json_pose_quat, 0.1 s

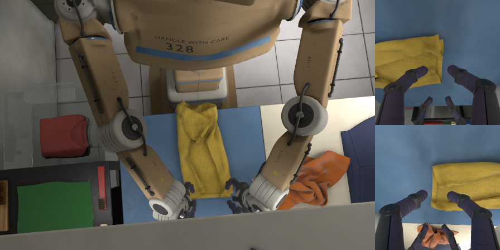R 511 -60 906, -1 29 -96, -100 -2 1, 32, tips 0 -25 146, 0 24 146. L 510 63 909, 0 -29 -96, 100 1 0, 32, tips 0 25 146, 0 -24 147. Base. Camera 395 -70 1972, -12 1 -99, 8 100 0
{"right": {"position": [0.511, -0.060, 0.906], "rotation": [0.099, -0.705, 0.694, 0.107], "gripper": 0.032, "thumb": [0.000, -0.025, 0.146], "index": [0.000, 0.024, 0.146]}, "left": {"position": [0.510, 0.063, 0.909], "rotation": [0.105, 0.694, 0.704, -0.104], "gripper": 0.032, "thumb": [0.000, 0.025, 0.146], "index": [0.000, -0.024, 0.147]}, "base": [0.000, 0.000, 0.000]}

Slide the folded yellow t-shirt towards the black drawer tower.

{"right": {"position": [0.511, -0.060, 0.885]}, "left": {"position": [0.511, 0.063, 0.887], "index": [0.000, -0.024, 0.146]}}
